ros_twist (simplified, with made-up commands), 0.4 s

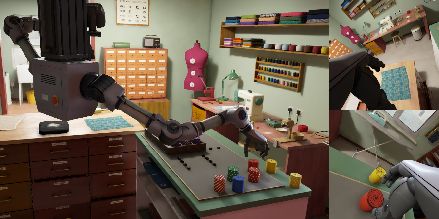R 523 -732 1004, 0 0 -100, 71 -71 0, 58, tips 15 10 125, 24 83 125, 5 84 126, -11 40 66, -27 38 59. L 416 414 1378, 0 0 -100, -100 0 0, 96, tips 15 12 123, 26 -105 124, 5 -106 125, -16 -106 122, -40 -102 103. Base. Camera -804 -1260 1545, 75 61 -24, 64 -77 3

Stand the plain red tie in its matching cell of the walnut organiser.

right_twist: {linear: {x: 0.004, y: 0.001, z: -0.078}, angular: {x: 0.00, y: 0.00, z: 0.00}}
right_gripper: {position: 0.049}
right_thumb: {thumb_x: 0.000, thumb_y: 0.012, thumb_z: 0.000}
right_index: {index_x: 0.000, index_y: -0.013, index_z: 0.000}
right_middle: {middle_x: 0.000, middle_y: -0.013, middle_z: 0.000}
right_ring: {ring_x: 0.000, ring_y: 0.000, ring_z: 0.000}
right_little: {little_x: 0.000, little_y: 0.000, little_z: 0.000}
left_twist: {linear: {x: 0.000, y: 0.000, z: 0.000}, angular: {x: 0.00, y: 0.00, z: 0.00}}
left_gripper: {position: 0.096}
left_thumb: {thumb_x: 0.000, thumb_y: 0.000, thumb_z: 0.000}
left_index: {index_x: 0.000, index_y: 0.000, index_z: 0.000}
left_middle: {middle_x: 0.000, middle_y: 0.000, middle_z: 0.000}
left_ring: {ring_x: 0.000, ring_y: 0.000, ring_z: 0.000}
left_little: {little_x: 0.000, little_y: 0.000, little_z: 0.000}
cmd_vel: {linear: {x: 0.000, y: 0.000}, angular: {z: 0.000}}
